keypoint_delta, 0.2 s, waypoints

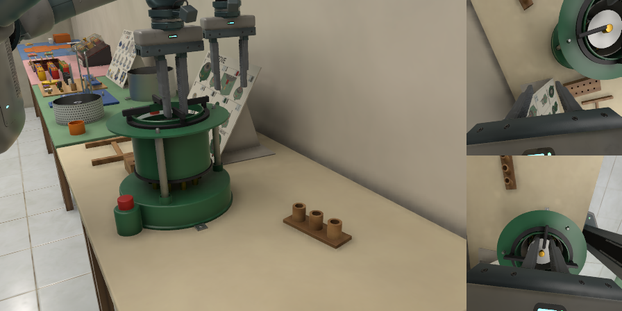R -132 236 873, -1 100 0, -89 0 -46, 25. L -17 233 1096, 0 100 0, -95 0 -32, 60. Base. Camera 1274, -2 37 93, 100 5 0

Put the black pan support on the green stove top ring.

R500494499500500500500500500 L500500500500500500500499500 B500500500
